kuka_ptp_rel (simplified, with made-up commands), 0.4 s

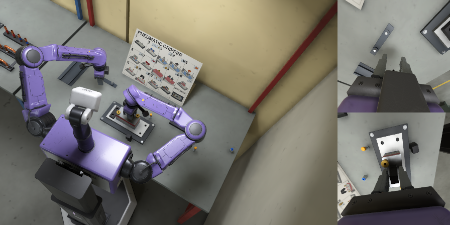R joints 108 34 83 122 72 102 151, 365 -52 130, 0 0 -100, -99 10 0, 29. L joints 139 31 32 105 -33 -70 -7, 495 205 99, 0 0 -100, -93 -38 0, 38. Torso joints 690. Base. Camera -275 -341 1547, 46 8 -88, 40 -91 13

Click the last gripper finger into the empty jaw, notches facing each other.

R: PTP_REL {A1 5.13, A2 3.61, A3 2.36, A4 -0.53, A5 3.91, A6 5.35, A7 -6.06}
L: PTP_REL {A1 -2.17, A2 0.86, A3 13.35, A4 6.31, A5 -1.13, A6 -7.29, A7 -23.39}
